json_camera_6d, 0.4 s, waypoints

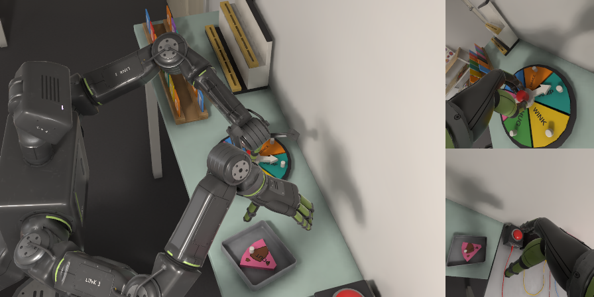R 110 139 1407, -2 65 76, 100 -4 6, 96, tips 15 -12 123, 21 106 124, 4 106 125, -13 107 122, -28 104 102. L 79 13 1865, -3 65 76, 5 76 -65, 21, tips 16 -31 123, 23 -68 125, 5 -66 124, -10 -40 59, -21 -39 54. Camera 1478, 2 -65 -76
{"right": {"position": [0.110, 0.139, 1.407], "rotation": [-0.069, -0.759, 0.647, 0.997, -0.037, 0.064], "gripper": 0.096, "thumb": [0.015, -0.012, 0.123], "index": [0.021, 0.106, 0.124], "middle": [0.004, 0.106, 0.125], "ring": [-0.013, 0.107, 0.122], "little": [-0.028, 0.104, 0.102]}, "left": {"position": [0.079, 0.013, 1.865], "rotation": [0.999, -0.020, 0.051, 0.048, 0.758, -0.651], "gripper": 0.021, "thumb": [0.016, -0.031, 0.123], "index": [0.023, -0.068, 0.125], "middle": [0.005, -0.066, 0.124], "ring": [-0.010, -0.040, 0.059], "little": [-0.021, -0.039, 0.054]}}

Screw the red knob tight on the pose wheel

{"right": {"position": [0.111, 0.138, 1.407], "rotation": [-0.069, -0.758, 0.648, 0.997, -0.037, 0.063], "gripper": 0.096, "thumb": [0.015, -0.012, 0.123], "index": [0.021, 0.106, 0.124], "middle": [0.004, 0.106, 0.125], "ring": [-0.013, 0.107, 0.122], "little": [-0.028, 0.104, 0.102]}, "left": {"position": [0.080, 0.012, 1.867], "rotation": [0.709, 0.550, -0.441, -0.705, 0.527, -0.475], "gripper": 0.007, "thumb": [0.019, -0.058, 0.112], "index": [0.022, -0.053, 0.121], "middle": [0.005, -0.053, 0.119], "ring": [-0.010, -0.041, 0.057], "little": [-0.021, -0.041, 0.052]}}
